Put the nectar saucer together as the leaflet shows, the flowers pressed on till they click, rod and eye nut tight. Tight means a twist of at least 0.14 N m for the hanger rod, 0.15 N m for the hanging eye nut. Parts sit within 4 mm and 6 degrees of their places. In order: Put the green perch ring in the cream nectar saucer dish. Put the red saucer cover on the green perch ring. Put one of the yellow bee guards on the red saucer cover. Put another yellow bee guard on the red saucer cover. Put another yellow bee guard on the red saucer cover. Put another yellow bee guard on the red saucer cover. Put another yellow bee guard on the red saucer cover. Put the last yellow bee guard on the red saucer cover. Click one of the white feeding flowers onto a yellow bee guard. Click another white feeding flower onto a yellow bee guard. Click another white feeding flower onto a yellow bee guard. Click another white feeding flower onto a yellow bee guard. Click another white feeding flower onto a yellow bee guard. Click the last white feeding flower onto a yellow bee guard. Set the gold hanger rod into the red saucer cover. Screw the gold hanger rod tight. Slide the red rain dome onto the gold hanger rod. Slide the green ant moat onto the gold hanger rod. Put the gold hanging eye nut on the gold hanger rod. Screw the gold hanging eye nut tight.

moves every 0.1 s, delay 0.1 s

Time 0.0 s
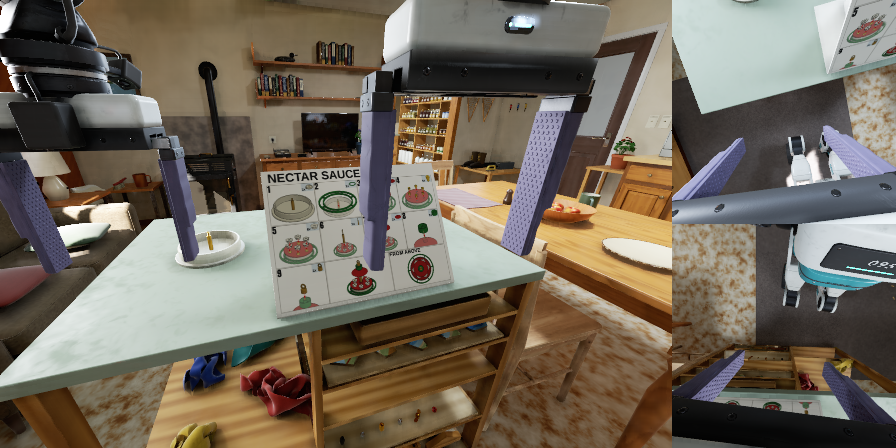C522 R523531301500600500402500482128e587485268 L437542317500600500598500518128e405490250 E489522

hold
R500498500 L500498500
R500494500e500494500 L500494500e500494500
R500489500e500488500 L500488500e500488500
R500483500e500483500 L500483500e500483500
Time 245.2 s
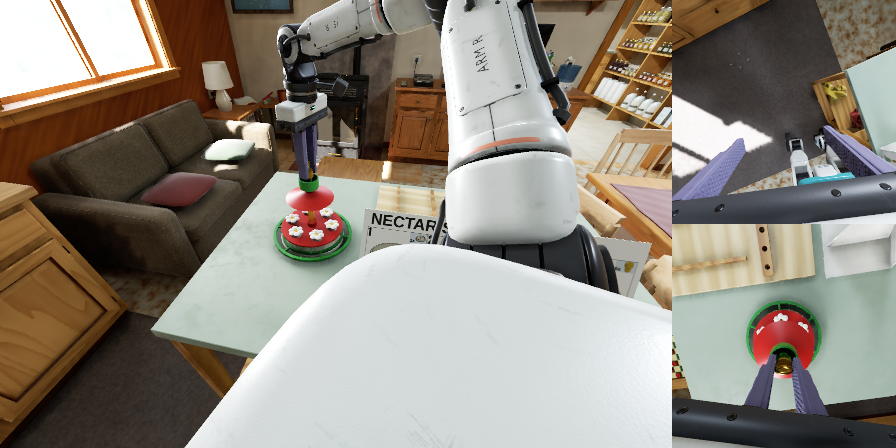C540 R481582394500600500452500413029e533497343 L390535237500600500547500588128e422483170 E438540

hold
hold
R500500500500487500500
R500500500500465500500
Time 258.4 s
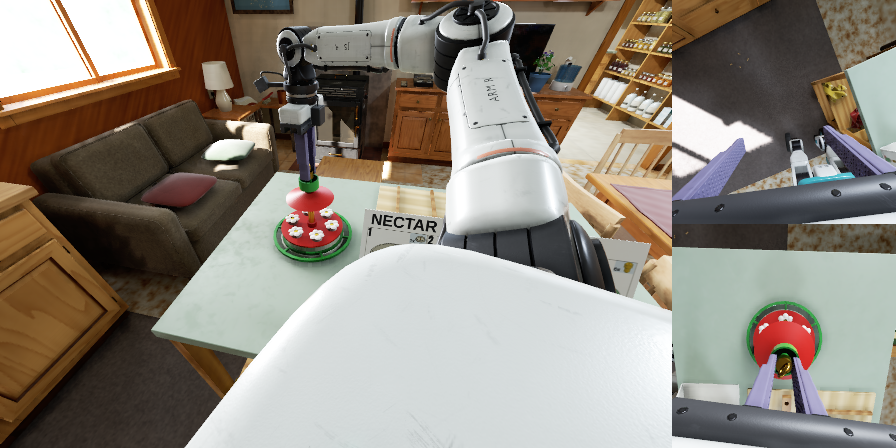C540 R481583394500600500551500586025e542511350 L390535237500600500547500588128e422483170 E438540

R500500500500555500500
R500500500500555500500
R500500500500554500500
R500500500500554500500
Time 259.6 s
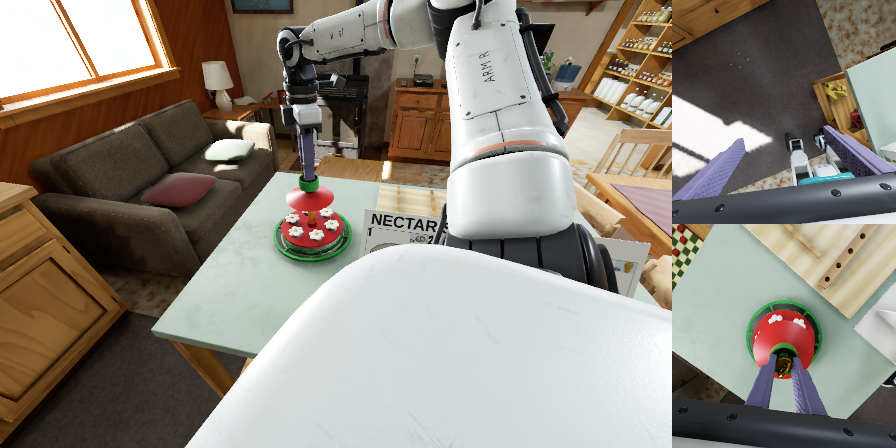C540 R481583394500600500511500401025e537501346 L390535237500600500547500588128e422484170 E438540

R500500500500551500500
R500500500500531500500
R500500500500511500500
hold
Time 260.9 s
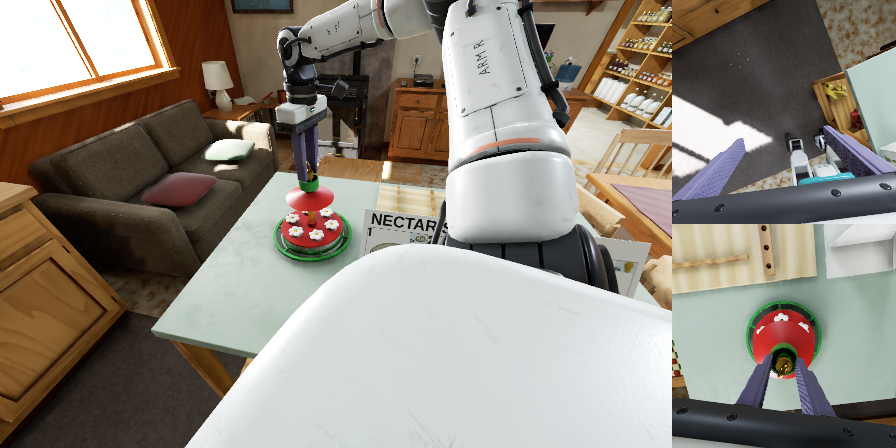C540 R481583394500600500454500411037e535498344 L390535237500600500547500588128e422483170 E438540

R500500500500459500500
R500500500500450500500
R500500500500449500500
R500500500500449500500e507512506
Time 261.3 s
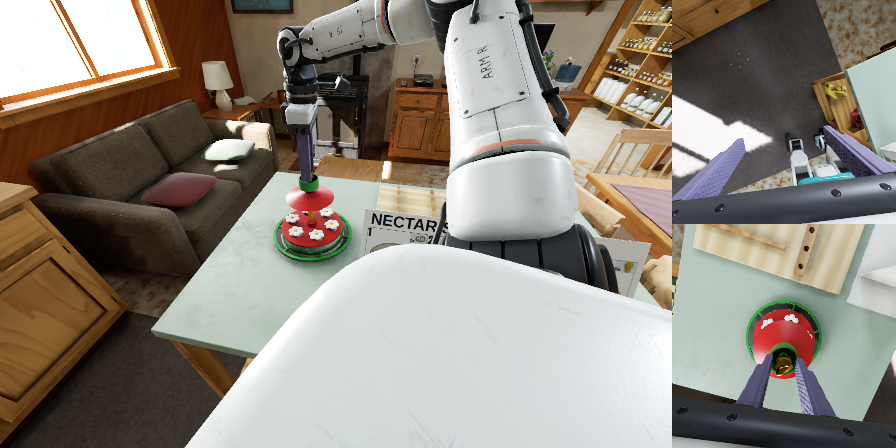C540 R481583394500600500513500401037e537502346 L390535236500600500547500588128e422483170 E438540

R500500500500449500500
R500501500500449500500
R500500500500449500500
R500500500500449500500
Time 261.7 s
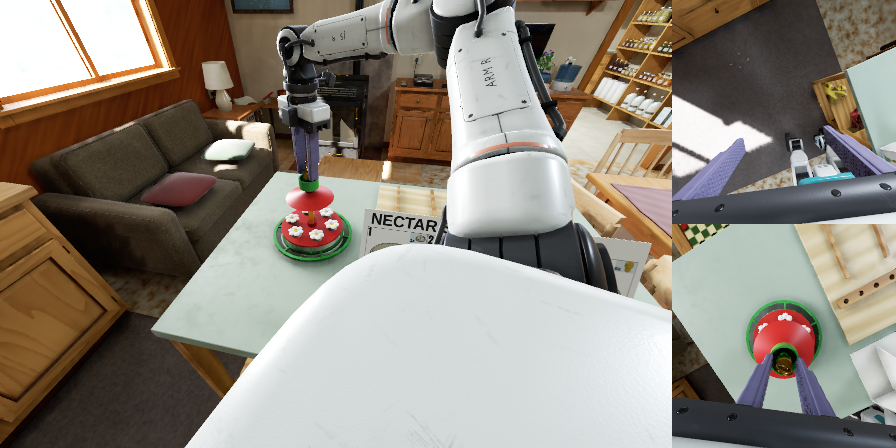C540 R481583394500600499579500438037e539506348 L390535236500600500547500588128e422483170 E438540

R500500500500449500500
R500500500500449500500
R500500500500449500500
R500500500500449500500e505510504
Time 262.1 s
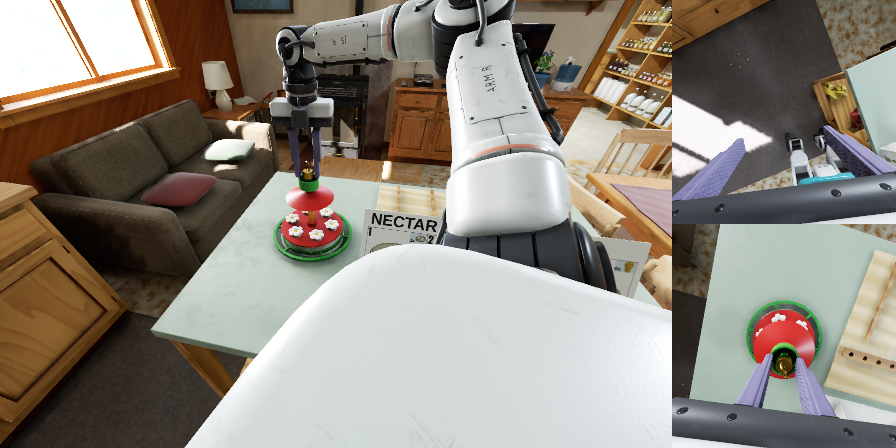C540 R481583394501600500599500512037e540509349 L390535237500600500547500588128e422483170 E438540

R500501500500449500500
R500501500500449500500
R500500500500449501500
R500499500500449501500
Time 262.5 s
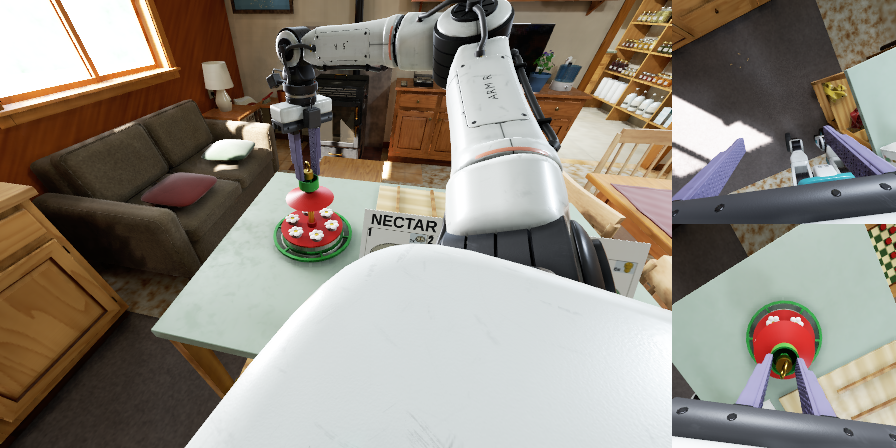C540 R481584394501600500562500578037e542512350 L390535237500600500547500588128e422483170 E438540

R500500500500449500500
R500501500500449499500
R500500500500449500500
R500499500500449500500e502507502
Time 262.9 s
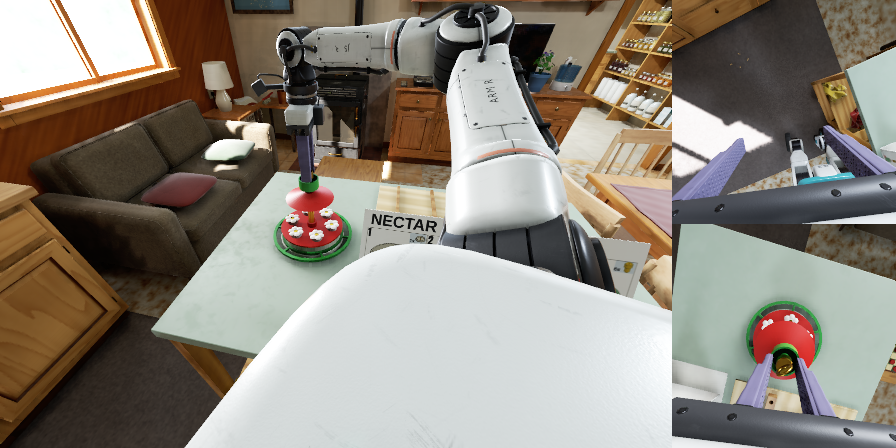C540 R481584394500600500489500599037e543514351 L390535236500600500547500588128e422483170 E438540

R500500500500449500500
R500501500499449500500
R500500501500449500500
R500500500500449500500
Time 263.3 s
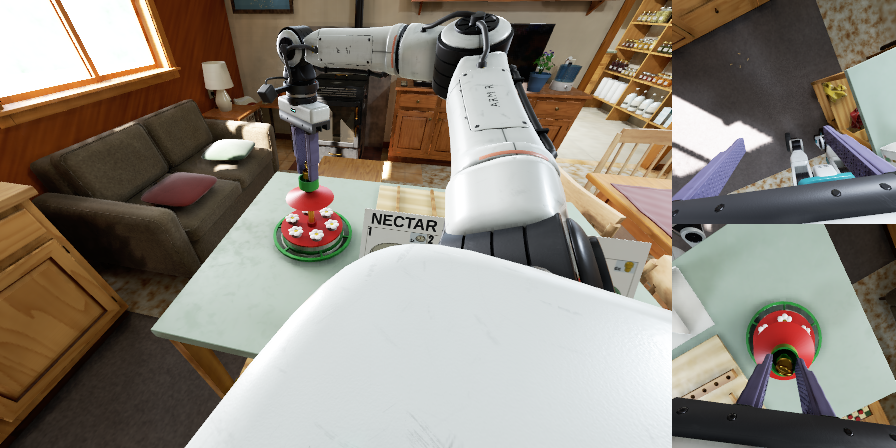C540 R481583394500600500423500563037e543516352 L390535236500600500547500588128e422483170 E438540

R500499500500449500500
R500500500500449500500
R500501500500449500500e501506502
R500500500500449500500
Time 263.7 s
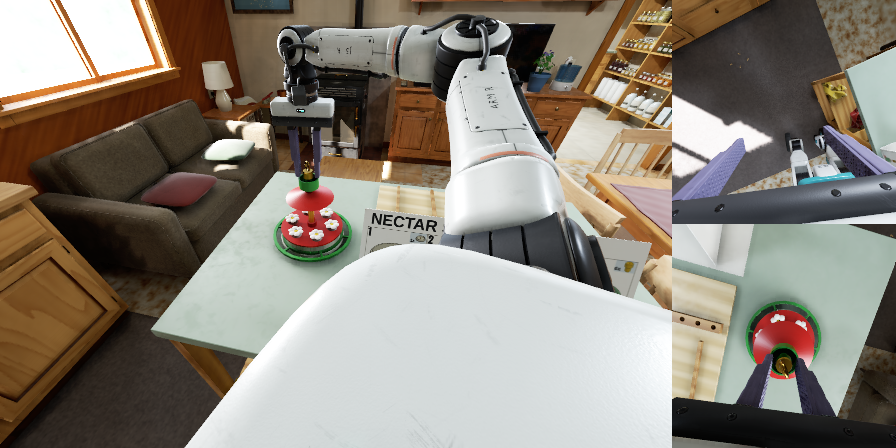C540 R481583394500600500400500491037e544518352 L390535237500600500547500588128e422483170 E438540

R500500500500453500500
R500500500500471500500
R500500500500490500500
hold
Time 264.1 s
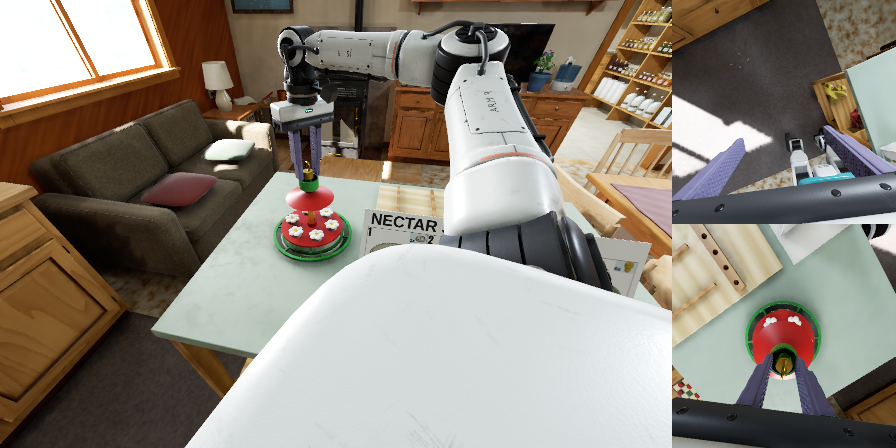C540 R481583394499600500420499440037e544518352 L390535237500600500547500588128e422483170 E438540

R500500500500500500463
hold
hold
hold
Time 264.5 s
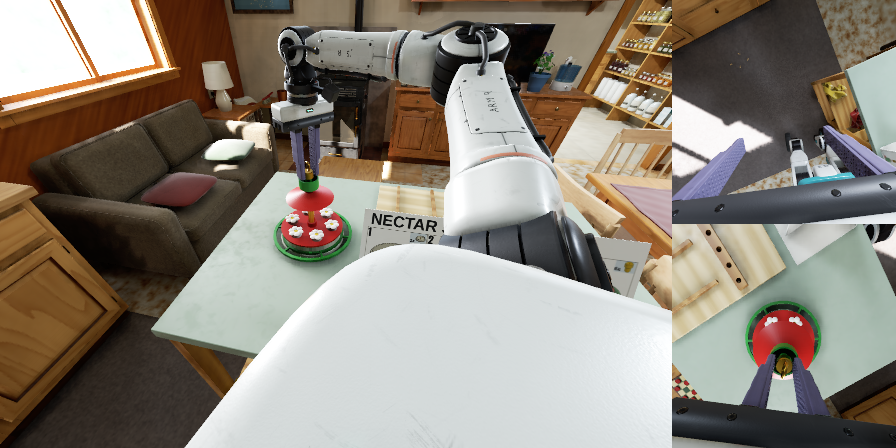C540 R481583394499600500420499439025e544518352 L390535237500600500547500588128e422483170 E438540

R500500500500504500500
R500500500500523499500
R500500500500543499500
R500500500500552500500e500499500
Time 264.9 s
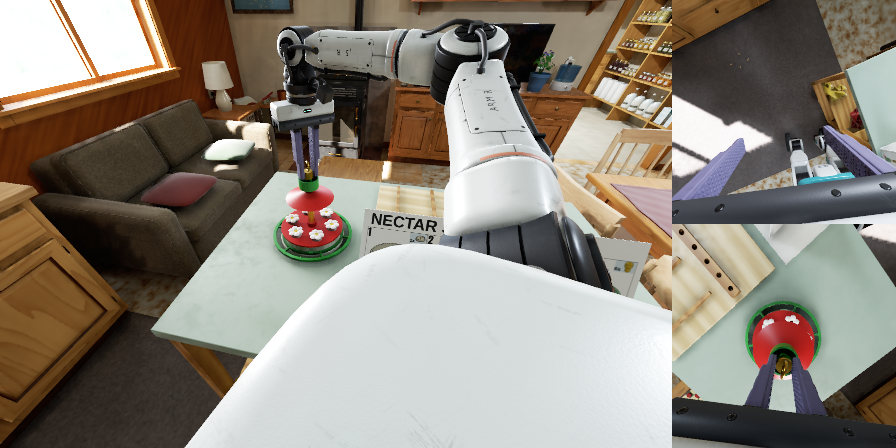C540 R481583394500600500405500470025e543517352 L390535237500600500547500588128e422483170 E438540

R500500500500553500500
R500500500500553500500
R500500500500554500500
R500500500500554500500e500497499
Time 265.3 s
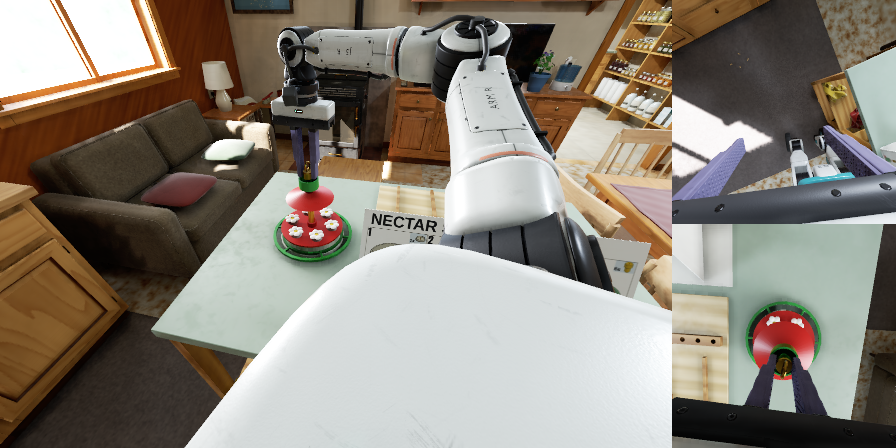C540 R481583394499600500413500548025e543516352 L390535237500600500547500588128e422483170 E438540

R500500500500553499500
R500500500500553499500
R500500500500554500500e500498499
R500500500500554500500
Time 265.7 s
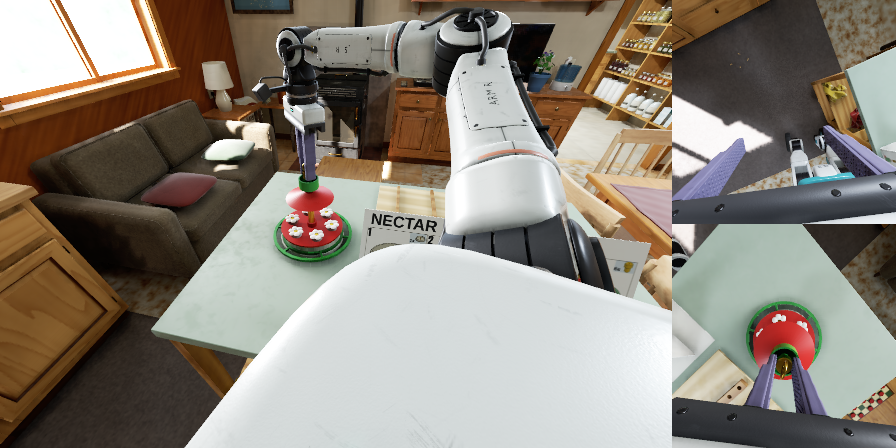C540 R481583394500600500475500597025e543515351 L390535236500600500547500588128e422483170 E438540

R500500500500553500500
R500500500500553500500
R500500500500554500500
R500500500500554500500e499496499
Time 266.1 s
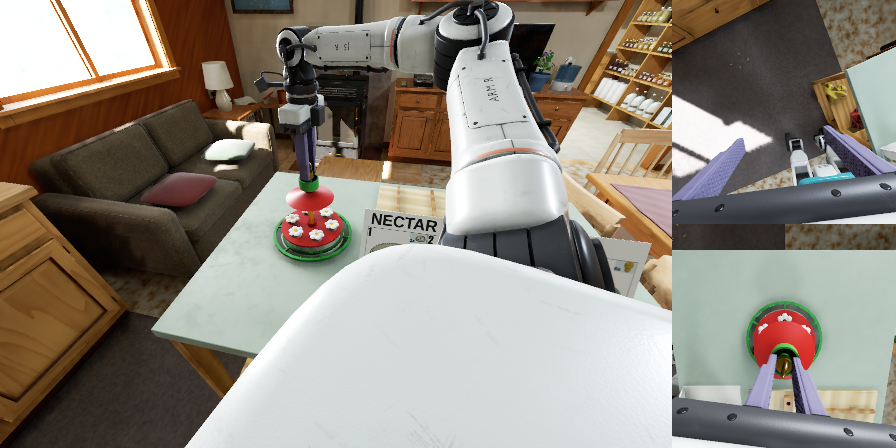C540 R481583394500600500554500584025e542512350 L390535236500600500547500588128e422483170 E438540

R500500500500550500500
R500500500500531500500
hold
hold
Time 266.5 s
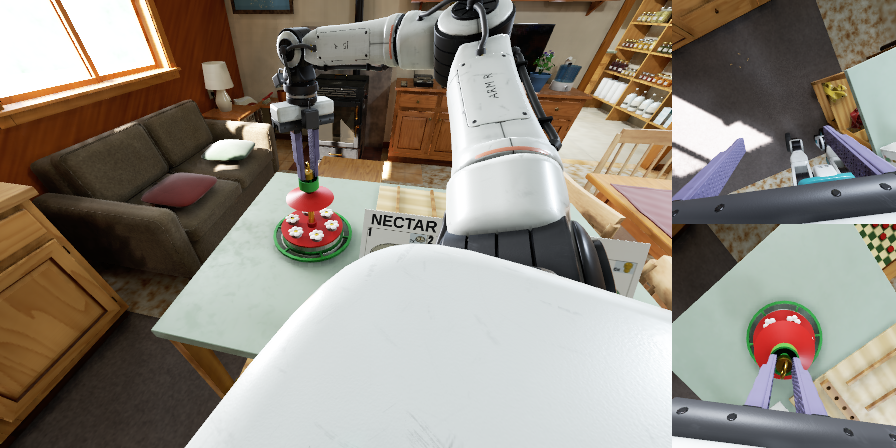C540 R481584394500600500587500550025e541511350 L390535237500600500547500588128e422483170 E438540

R500500500500500500500
hold
R500500500500502500500
R500500500500512500500
R500500500500523500500
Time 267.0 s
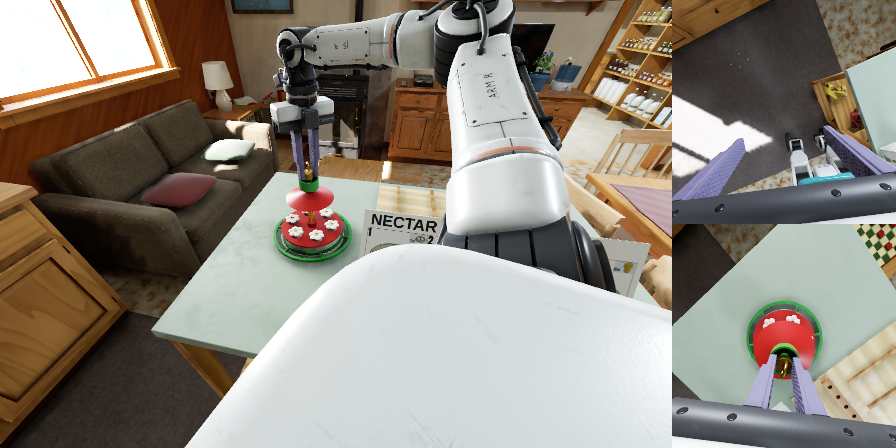C540 R481584394500600500590500543025e541511350 L390535237500600500547500588128e422483170 E438540

R500500500500529500500
R500500500500530500500
R500500500500529500500
R500500500500529500500e499499499
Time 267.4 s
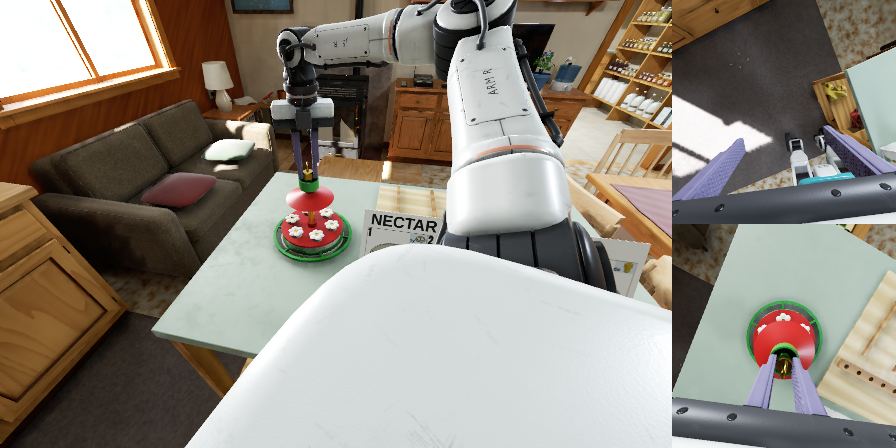C540 R481584394500600500600500500025e541509349 L390535236500600500547500588128e422483170 E438540

R500500500500529500500
R500500500500529500500
R500500500500530500500
R500500500500529500500
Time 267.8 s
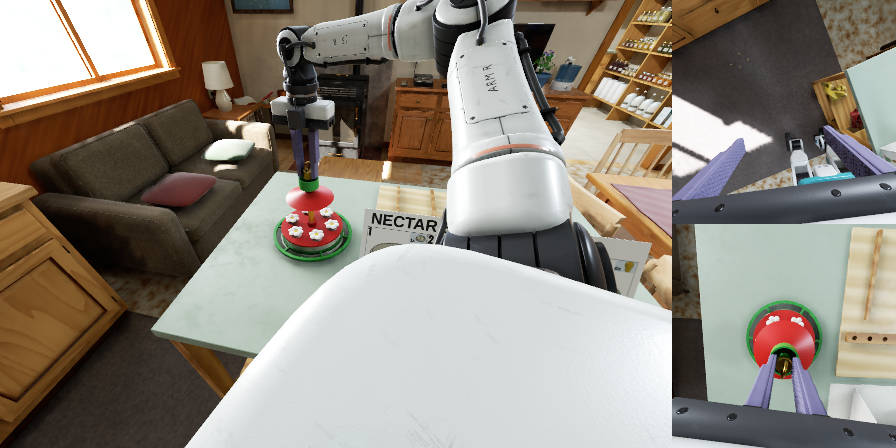C540 R481583394500600500590500457025e540507348 L390535236500600500547500588128e422483170 E438540

R500500500500492500500
hold
hold
hold
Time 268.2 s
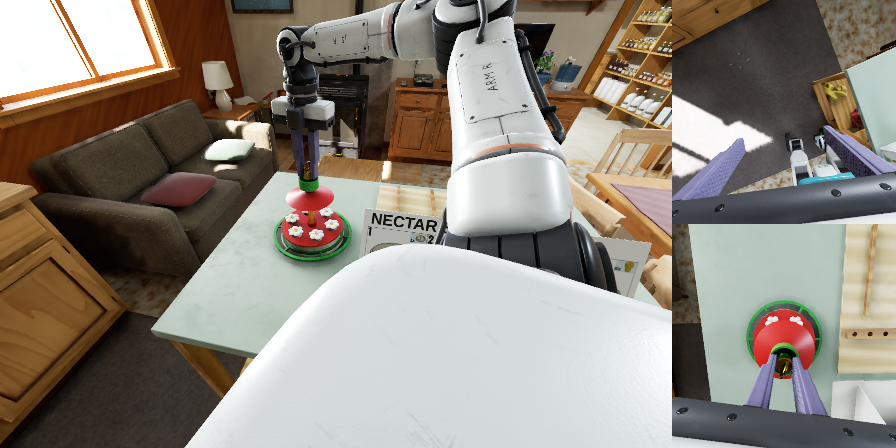C540 R481583394500600500593500463025e540507348 L390535237500600500547500588128e422483170 E438540

hold
R500500500500510500500
R500500500500521500500
R500500500500527500500
R500500500500528500500
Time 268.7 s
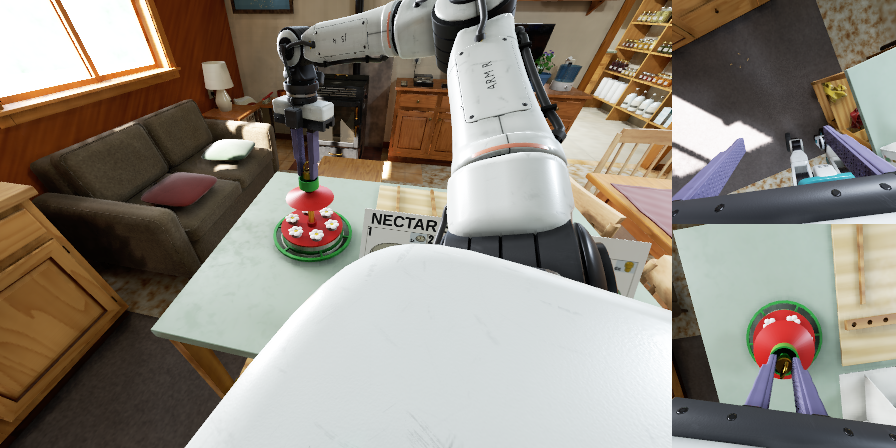C540 R481583394500600500581500442026e539506348 L390535237500600500547500588128e422483170 E438540

R500500500500527500500
R500500500500526500500e499498499
R500500500500526500500
R500500500500525500500
